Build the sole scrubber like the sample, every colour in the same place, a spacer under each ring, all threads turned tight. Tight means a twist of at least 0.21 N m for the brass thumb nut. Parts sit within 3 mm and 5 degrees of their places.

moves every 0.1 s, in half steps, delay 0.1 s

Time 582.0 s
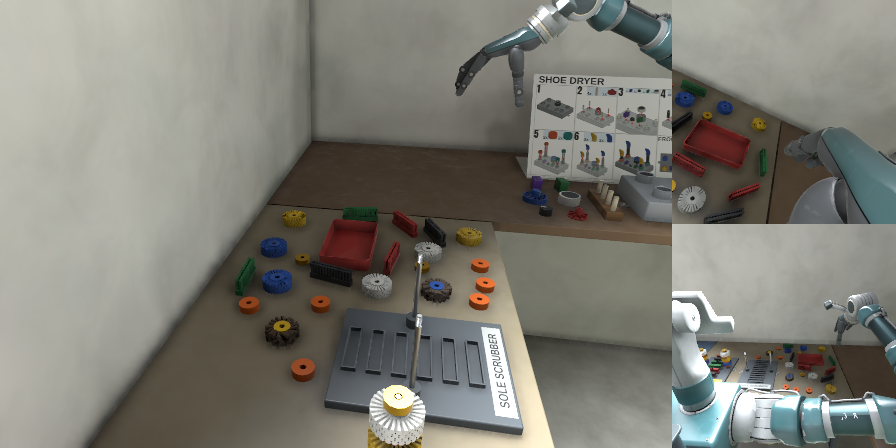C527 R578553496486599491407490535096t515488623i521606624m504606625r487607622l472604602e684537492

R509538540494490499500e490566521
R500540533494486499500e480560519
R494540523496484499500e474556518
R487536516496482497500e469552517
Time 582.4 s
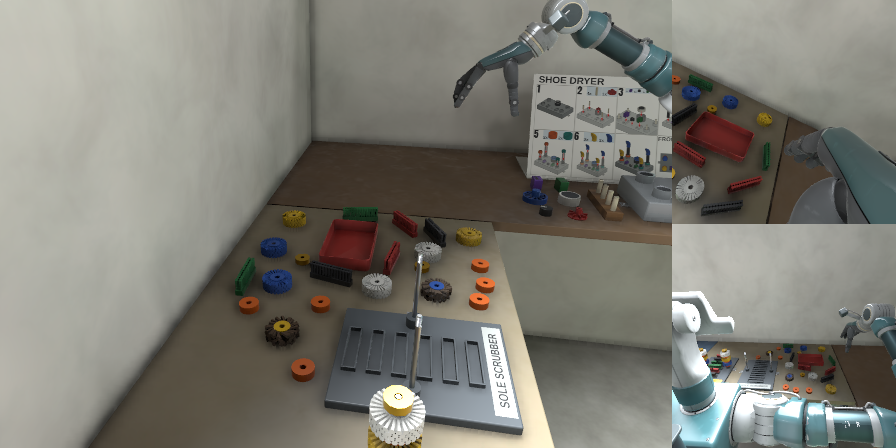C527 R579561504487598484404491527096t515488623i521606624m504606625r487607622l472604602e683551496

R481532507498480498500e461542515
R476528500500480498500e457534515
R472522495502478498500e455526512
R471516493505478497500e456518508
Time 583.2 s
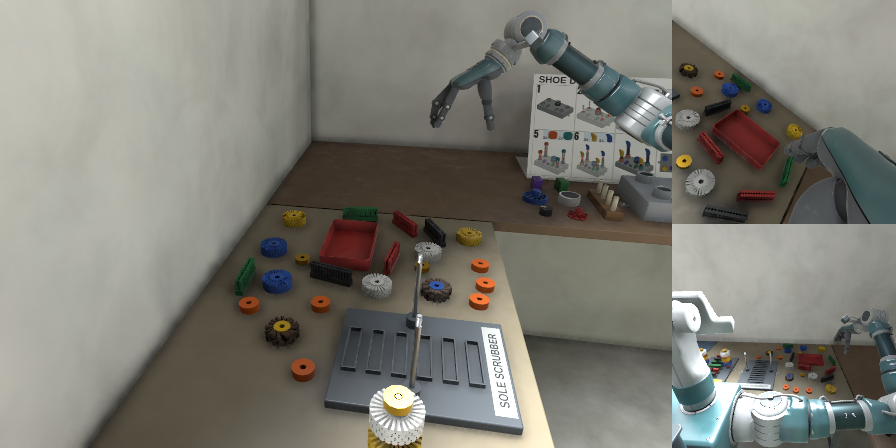C527 R567569504496599485400495494096t515488623i521606624m504606625r487607622l472604602e663564501

R478494486511482498500
R480490488511484498500
R481488491510486500500
R485488491510488500500
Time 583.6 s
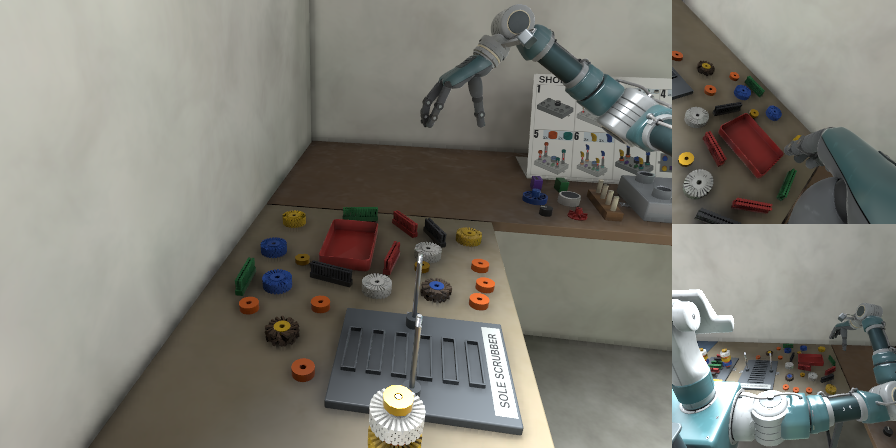C527 R563567502498600492402497483096t515488623i521606624m504606625r487607622l472604602e656564501

R488488490509488497500
R491488492508490499500
R493490495506492499500
R497492495504494499500
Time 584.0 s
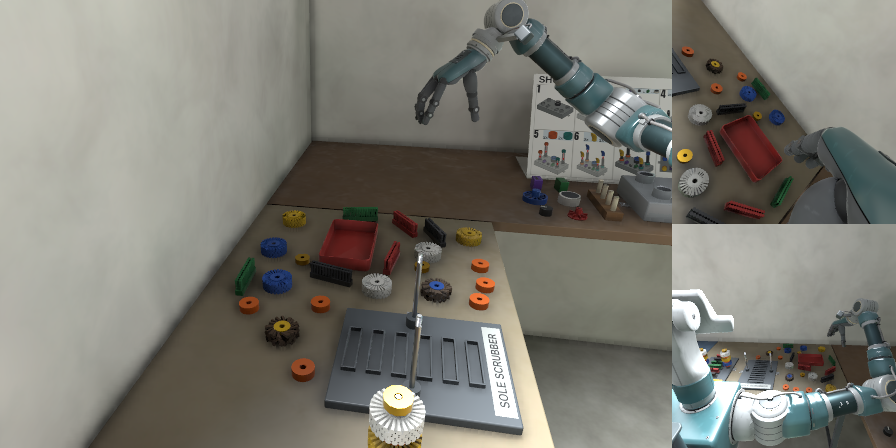C527 R560565502500600498403499474096t515488623i521606624m504606625r487607622l472604602e648564500

R497494495504496499500
hold
hold
R503500496
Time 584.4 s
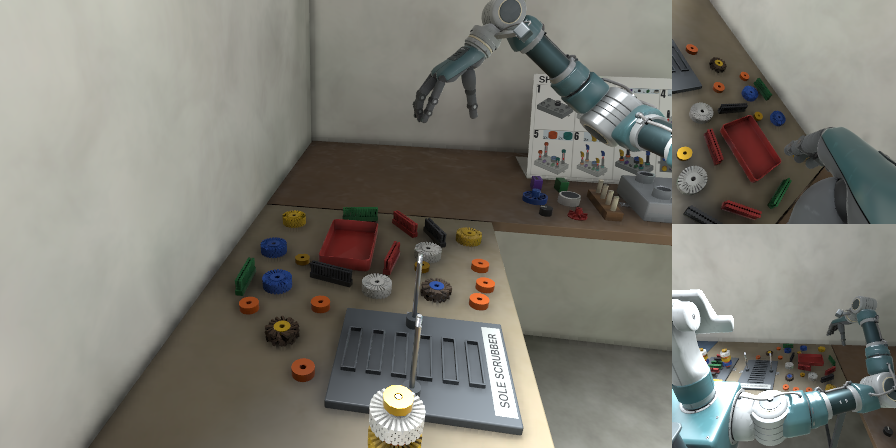C527 R559564501500600500404500473096t515488623i521606624m504606625r487607622l472604602e646564500

hold
R503500496
R503500494
hold
R503500496
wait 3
Rr500498500
Ri501500500m501500500r500475500l501490505
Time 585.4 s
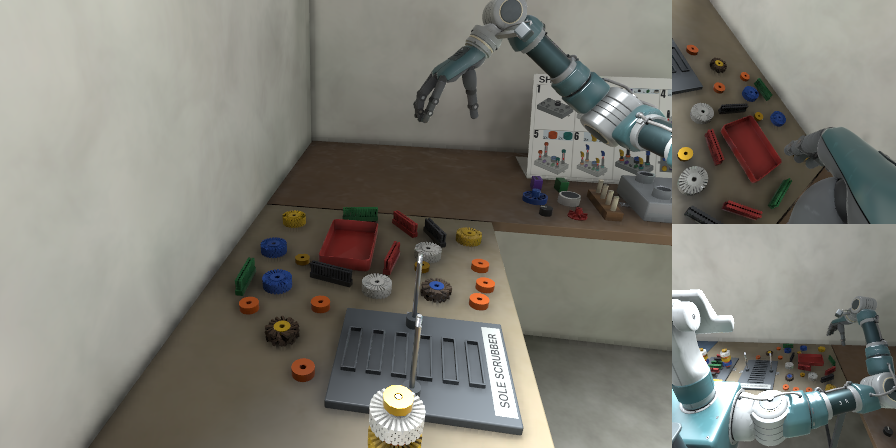C527 R560564501500600500404500473096t515488623i521606624m504606625r487607622l472604602e647564500

Ri502500500m502500500r501445484l504460505
Ri502500500r502442458l507438483
Rr502464448l506450456
Rr501489463l503478457
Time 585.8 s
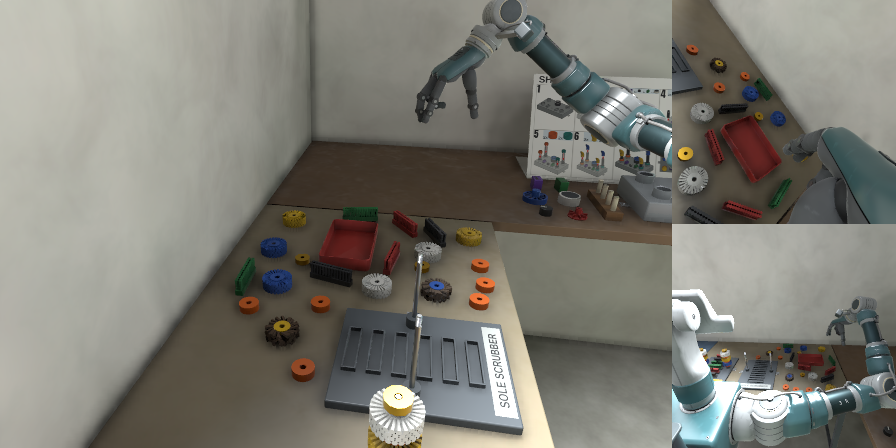C527 R560564501500600500404500473096t515488623i523605624m506606625r489541582l478540586e647564500

Rr501499485l500499478
Rl500500494
R503506496t500503501i500494501m500497500r500500499l500500496
R503526496t500509501i500488501m500491500
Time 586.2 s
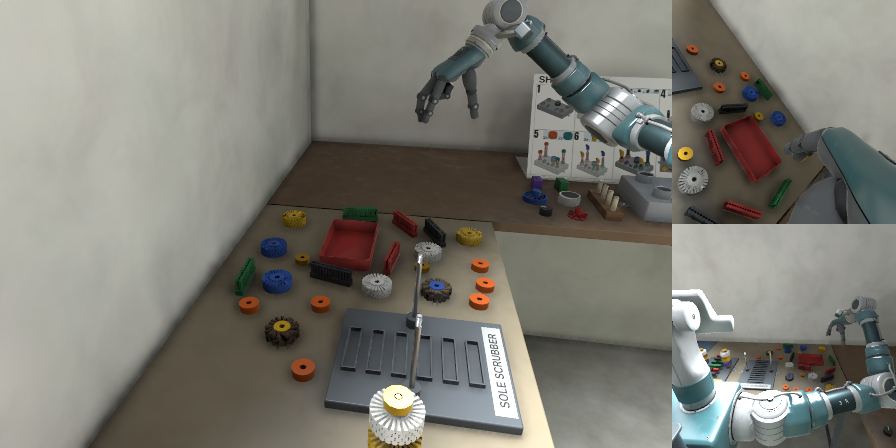C527 R560564501500600500404500473096t515488623i523605624m506606625r490540567l478538563e647564500

R502550498t500512501i501486501m500488500
R502574500t500512500i501488500m500488500
R500590498t500511500i500489500m500488500
R500598498t500512500i500489500m500488500
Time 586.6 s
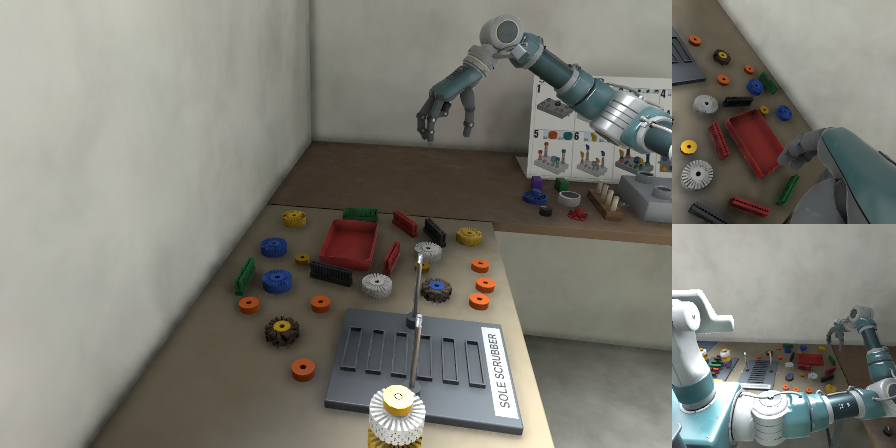C527 R560578501501600500404500473070t515503624i524586626m506590625r490540566l478539560e655566501

R500598498t500514500i500489500m501488500
R502600498t500512500i500490500m501488500
R502600498t500509500i500495500m500495500
R500596498502500502500t500502500i500497500m500495500
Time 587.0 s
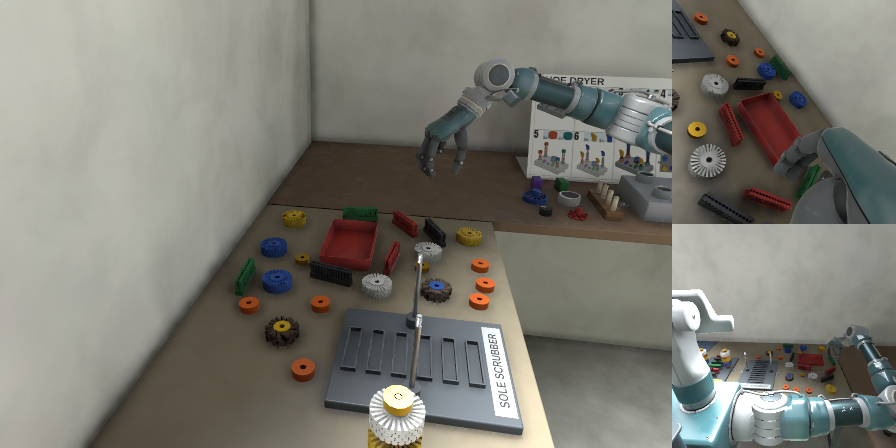C527 R560600501501600500404501472042t515518624i524574626m507576625r490540566l478539560e662566501

R500588498t500502500m500497500
R500572498t500503499i500496499m500497499r500500499l501501499
R502552500t501513497i499493498m500493498r500500497l501501498
R502528498t500502500i500499500m500498500r501500500l500500499
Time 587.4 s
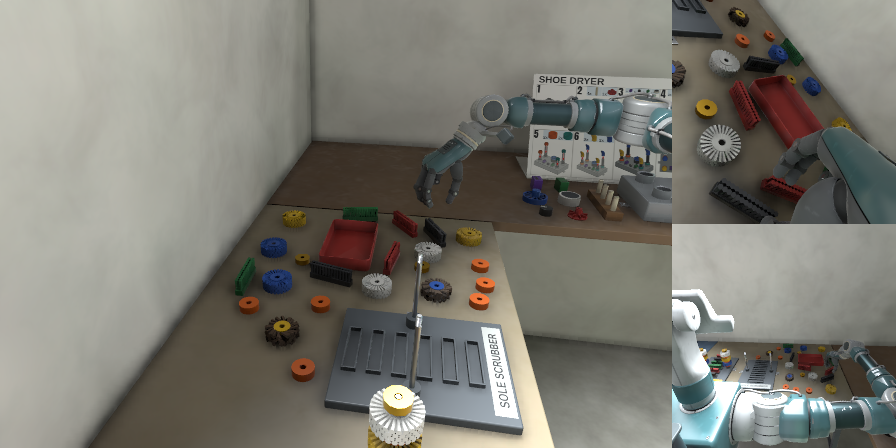C527 R560614501500600500404500472035t515521624i524571625m506573625r490540566l479539560e663566501

Rt500497501i500503501m500501501r500500501
R500500498l500500501
hold
R501502496t500503500i500496500m500497500
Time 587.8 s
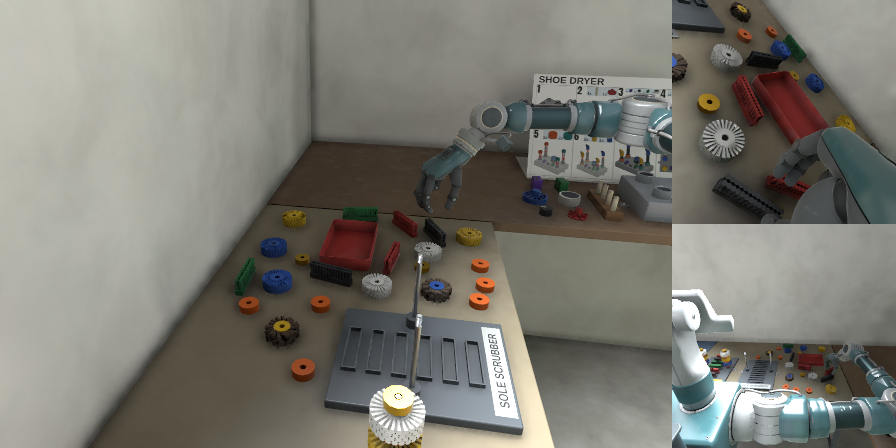C527 R560616501500600500404500472036t515521624i524572626m506572625r490540566l478539559e664566501

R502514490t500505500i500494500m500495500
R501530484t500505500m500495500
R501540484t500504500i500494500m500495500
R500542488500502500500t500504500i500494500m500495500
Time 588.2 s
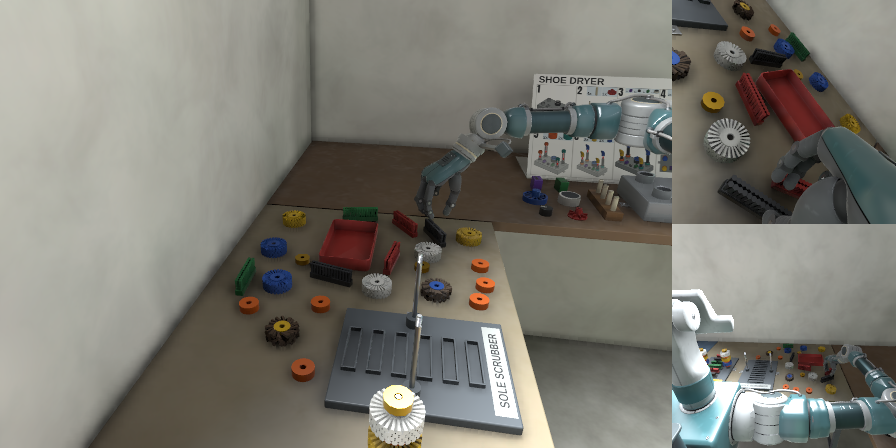C527 R559620499500600500404500472026t516526624i524566626m506567625r490540566l478539560e663566501

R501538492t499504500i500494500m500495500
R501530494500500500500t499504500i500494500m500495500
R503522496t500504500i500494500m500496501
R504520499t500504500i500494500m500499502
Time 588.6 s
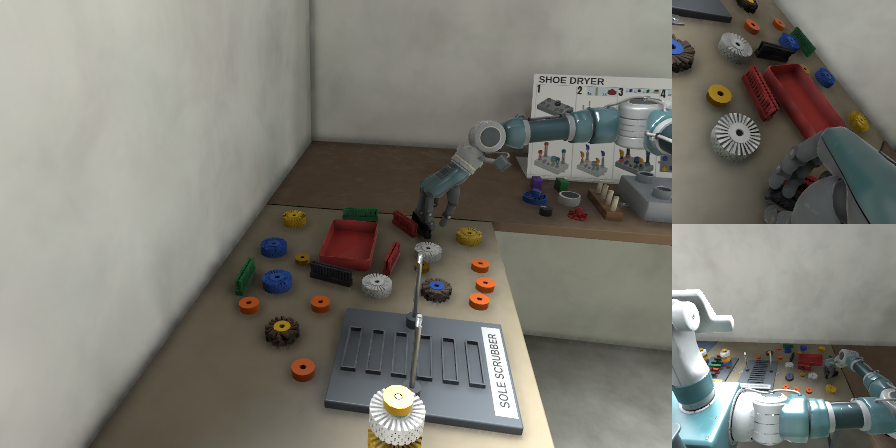C527 R559626498499600500404499473011t515531624i524559626m506556622r490540566l478539560e663567501

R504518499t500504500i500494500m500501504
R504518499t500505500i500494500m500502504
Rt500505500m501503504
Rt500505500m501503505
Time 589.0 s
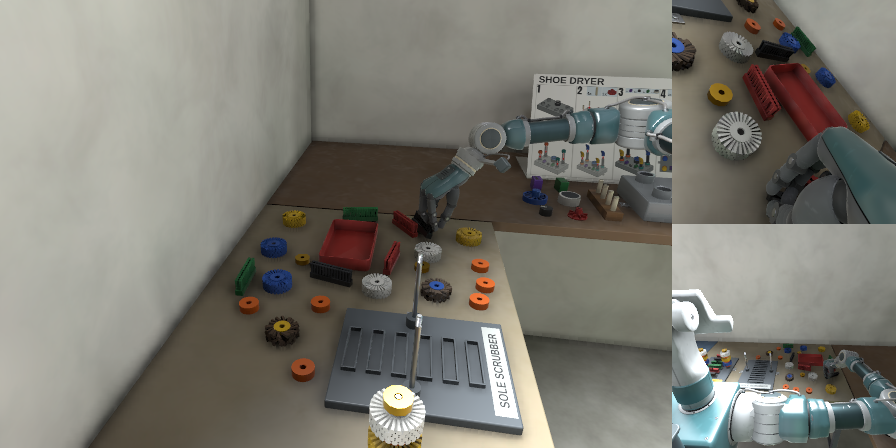C527 R559627498499600500404499473000t515536624i524552626m505547620r490540566l478539560e663567501

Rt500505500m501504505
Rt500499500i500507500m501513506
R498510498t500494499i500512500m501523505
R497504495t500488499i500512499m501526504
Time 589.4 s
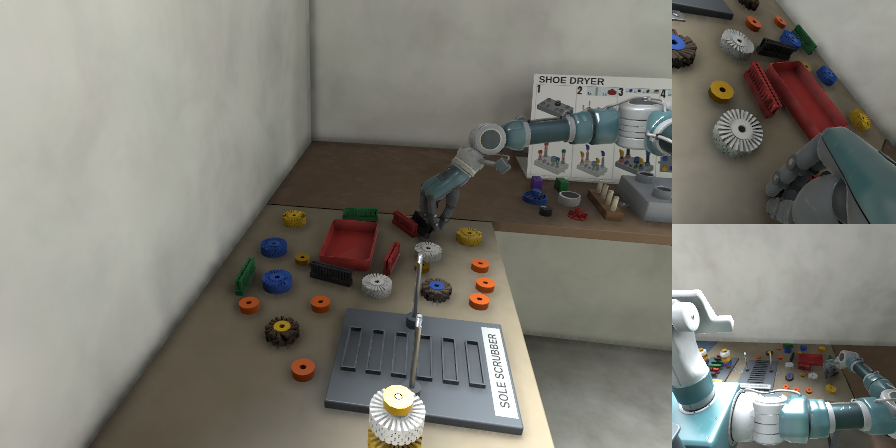C527 R559627498499600500404499473003t515536625i524556626m506552622r490540566l478539560e663567501

R497500495t500485500i500517500m500533503
R495492495m499527500
R492474501m499512499
R492462509m500494500
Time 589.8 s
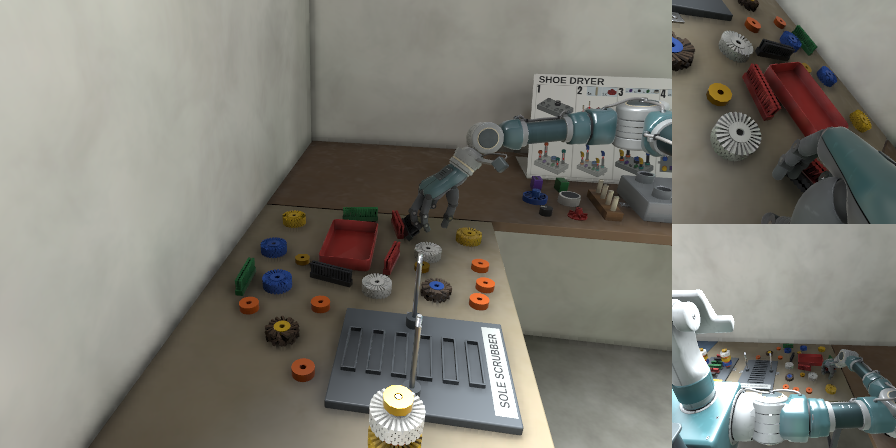C527 R558626498500600500404500473041t515522625i524571626m506585625r490540566l478539560e662568501

R487468526500500498500m501488501
R483482540
R482490545
R484492546500500500500m500498500
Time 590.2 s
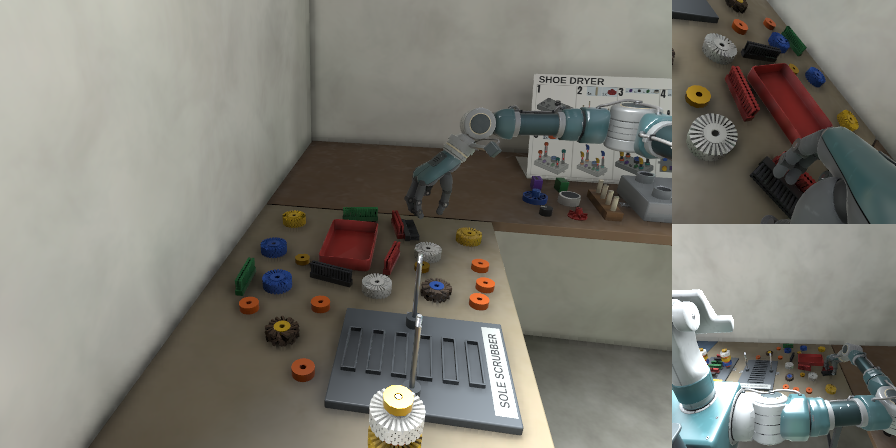C527 R555621505501600500404501473037t515521625i524573626m507574625r490540566l478539560e659569501

R484492544
R485494538500500500500e465506500
R492496521
R497498506500500500500
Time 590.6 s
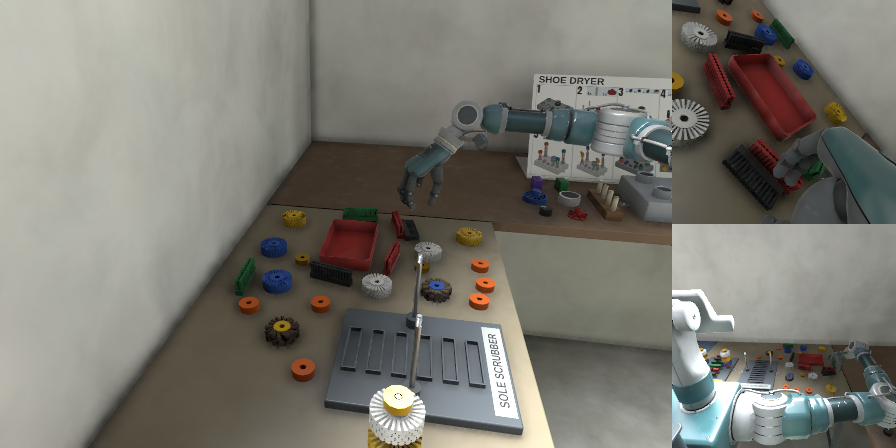C527 R551619514501600499404501473037t515521625i524573626m507573625r490540566l478539560e652571500

hold
R502500498
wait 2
R502500500
hold
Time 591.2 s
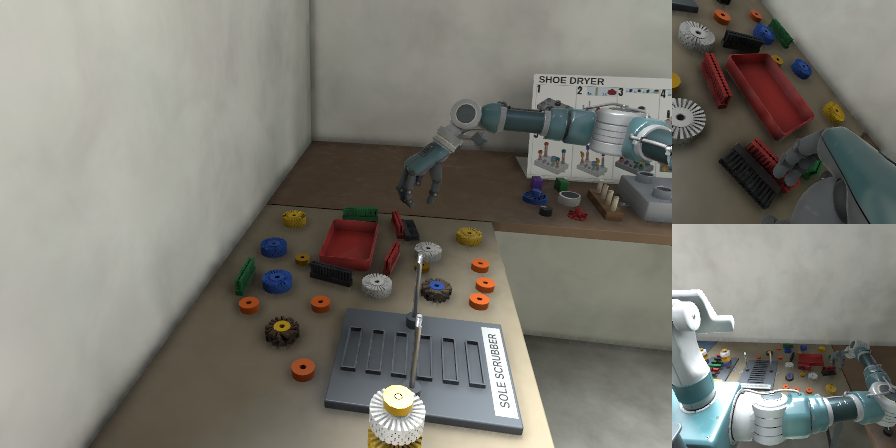C527 R551619514501600499404501473036t515521625i524573626m507573625r490540566l478539560e652572500

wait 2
Rt500498500i500502500m500499499
Rt499491501i498511502m499488493
Rt500480501i496523501m498478478
Rt500473499i495526499m499474460
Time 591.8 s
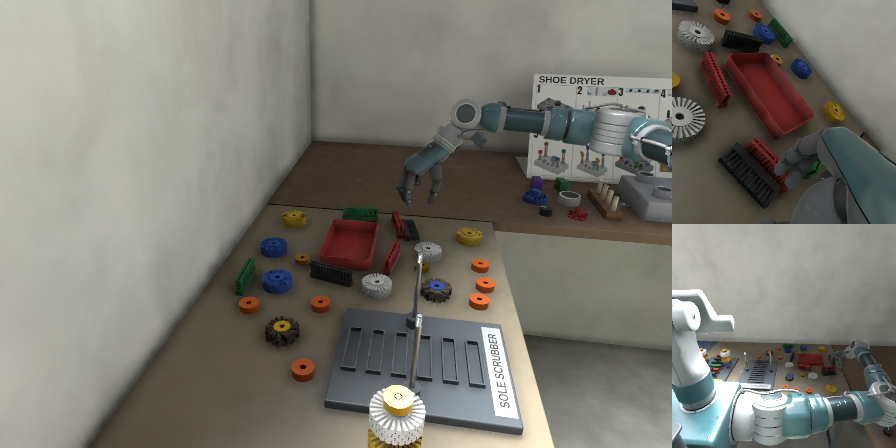C527 R551619514501600499404501473042t515515625i523580627m506564620r490540566l478539560e651572500

Rt501476497i494520496m501486462
Rt500486497m501496478
Ri497504498m501498492
Rm500499495
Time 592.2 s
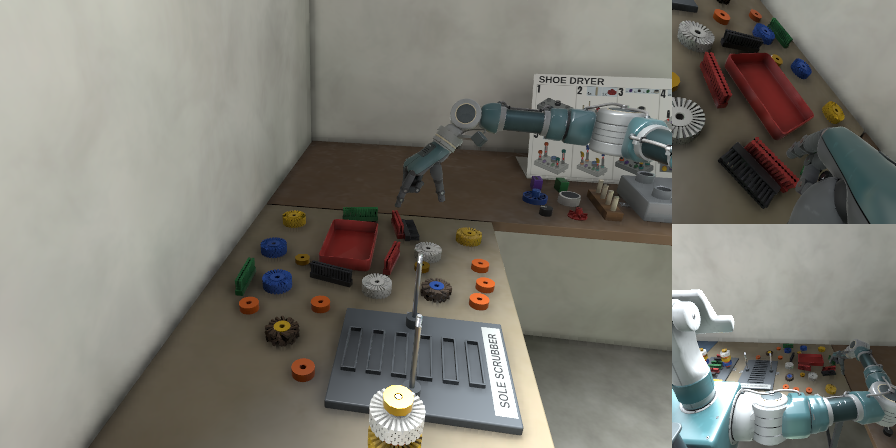C527 R551619514501600499404501473071t515488623i516605624m506544578r490540566l478539560e651572500

hold
hold
hold
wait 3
R502498498495512503500
